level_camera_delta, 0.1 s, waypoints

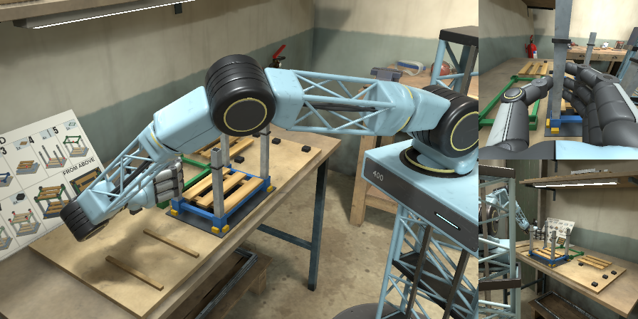R -198 545 966, 59 2 81, 81 -1 -59, 14, tips 0 -20 175, 30 18 177, 0 18 177, -30 17 178. Base. Camera 718, -1 47 88, 100 2 0

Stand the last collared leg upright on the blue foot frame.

R500510500500501500486t500523490i500487495m500487495r500487494 B500500500
